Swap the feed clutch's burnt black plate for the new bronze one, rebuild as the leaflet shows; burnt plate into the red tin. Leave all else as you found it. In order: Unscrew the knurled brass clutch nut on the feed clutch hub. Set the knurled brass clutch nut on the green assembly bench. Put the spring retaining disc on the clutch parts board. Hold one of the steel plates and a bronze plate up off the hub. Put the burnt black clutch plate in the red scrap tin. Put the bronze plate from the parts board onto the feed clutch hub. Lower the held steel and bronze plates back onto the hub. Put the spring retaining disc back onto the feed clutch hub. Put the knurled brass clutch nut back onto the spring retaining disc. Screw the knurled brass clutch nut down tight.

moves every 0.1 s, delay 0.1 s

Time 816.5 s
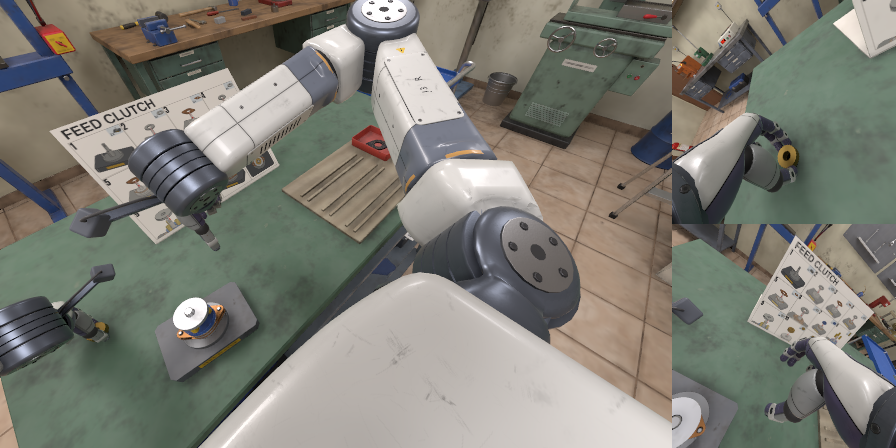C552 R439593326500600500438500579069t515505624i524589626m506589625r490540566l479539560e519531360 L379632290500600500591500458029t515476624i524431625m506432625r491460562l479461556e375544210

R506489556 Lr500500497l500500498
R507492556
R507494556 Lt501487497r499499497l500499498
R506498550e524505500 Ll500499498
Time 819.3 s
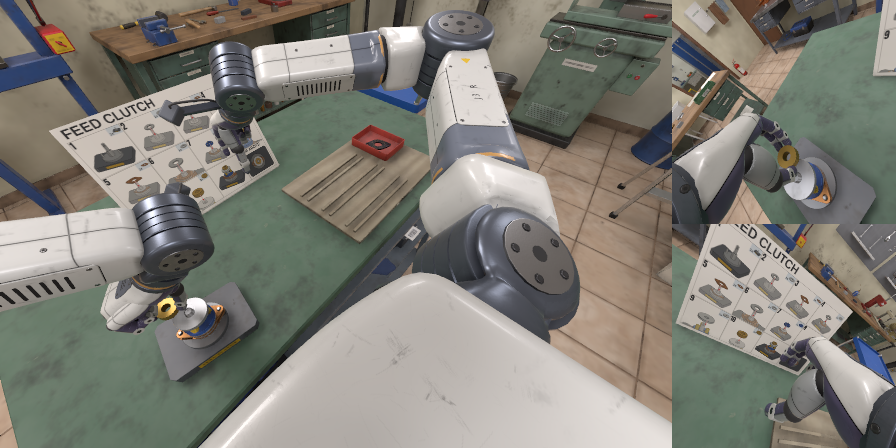C552 R445588370500600500439500579069t515505624i524589626m506589625r490540566l478539560e543536361 L432605291499600500595501530028t514476624i524432625m506432625r490458556l478458551e400527251

L509500500500496499500e509497507
hold
hold
hold
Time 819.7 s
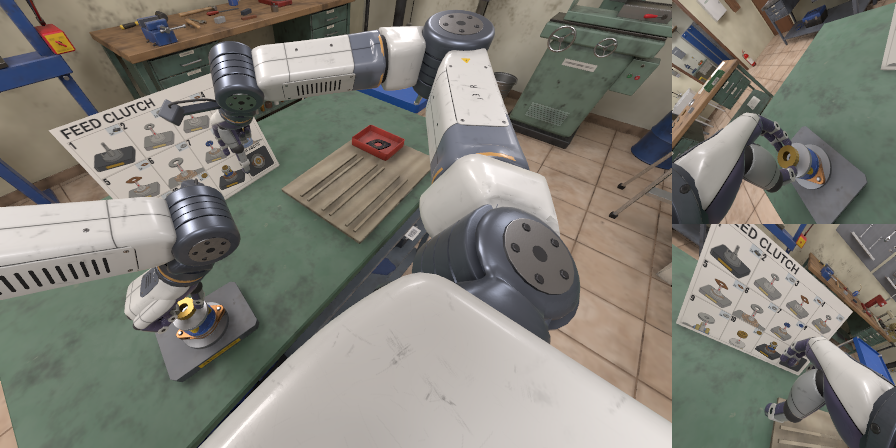C552 R445588370500600500439500579069t515505624i524589626m506589625r490540566l478539560e543536361 L435605291499600500594501535028t514476624i524432625m506432625r490458556l478458551e402526252

hold
L500501501
L500503501
L500505501
L501505500
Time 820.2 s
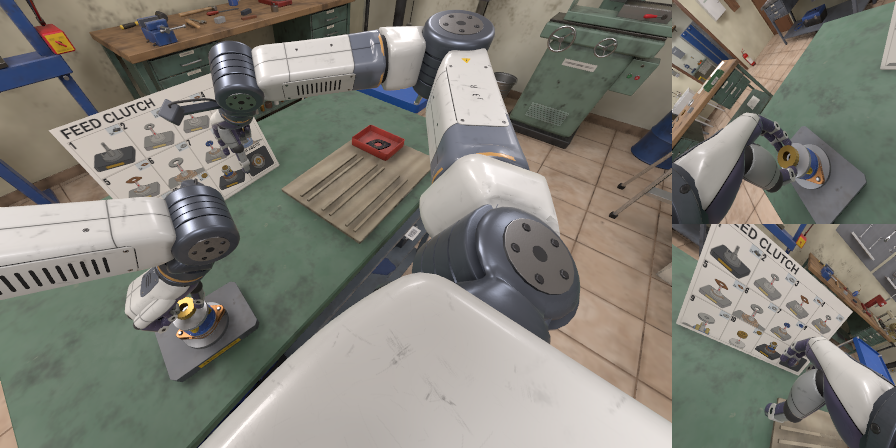C552 R445588370500600500439500579069t515505624i524589626m506589625r490540566l478539560e544536361 L435606291500600500594500535028t514476624i524432625m506432625r490458556l478458551e402526252

L501504500
hold
L500500500
hold
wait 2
